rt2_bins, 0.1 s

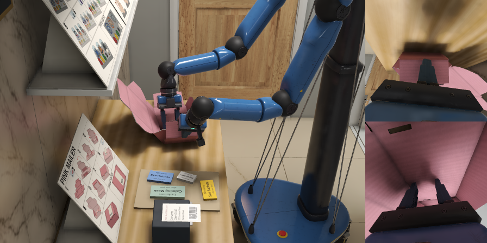R 585 20 19, -1 38 -93, -100 -3 0, 45. L 554 179 81, 17 -56 -81, 98 4 18, 0. Base. Camera 795 1629 1061, -13 -83 -53, -99 15 1

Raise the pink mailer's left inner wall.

0 128 128 128 128 128 128 133 128 117 132 128 128 128 255 128 128 128
